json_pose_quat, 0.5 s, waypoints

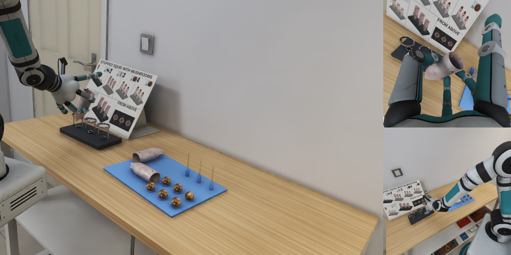R 601 89 1022, 85 -17 -50, -41 -81 -42, 43, tips 0 -33 146, 100 -33 140, 15 21 146, -18 25 146, -89 -29 145. Base. Camera -403 -588 1372, 91 24 -34, 30 -95 11
{"arm": {"position": [0.601, 0.089, 1.022], "rotation": [0.078, -0.813, 0.301, -0.492], "gripper": 0.043, "thumb": [0.000, -0.033, 0.146], "index": [0.100, -0.033, 0.140], "middle": [0.015, 0.021, 0.146], "ring": [-0.018, 0.025, 0.146], "little": [-0.089, -0.029, 0.145]}, "base": [0.000, 0.000, 0.000]}

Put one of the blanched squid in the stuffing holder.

{"arm": {"position": [0.601, 0.089, 0.989], "gripper": 0.027, "thumb": [0.001, -0.017, 0.139], "middle": [0.011, 0.006, 0.139], "ring": [-0.016, 0.018, 0.143], "little": [-0.089, -0.030, 0.145]}}
